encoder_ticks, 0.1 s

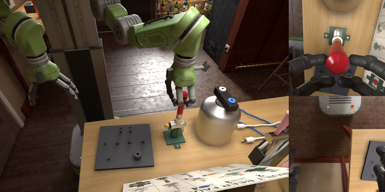R joints -31 -45 82 77 117 151 58, 342 -40 197, 0 0 -100, 0 100 0, 126, tips 18 -74 147, 18 74 147, -18 74 147, -18 -74 147. L joints 26 -7 70 53 65 -154 -137, 473 389 222, 0 0 -100, 100 6 0, 29, tips 19 24 131, 18 -21 131, -18 -9 127, -18 9 128. Torso joints 823. Base. Camera 888 189 644, -73 15 -67, 20 98 0
1695,1539,2978,2924,3381,3768,2710,126,18,-74,147,18,74,147,-18,74,147,-18,-74,147,2343,1964,2842,2648,2791,293,489,29,19,24,131,18,-21,131,-18,-9,127,-18,9,128,823,0,0,2048

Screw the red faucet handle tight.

1695,1539,2978,2924,3381,3768,2710,126,18,-74,147,18,74,147,-18,74,147,-18,-74,147,2342,1971,2876,2585,2746,348,683,43,19,29,130,18,-30,131,-18,-25,129,-18,25,130,824,0,0,2048
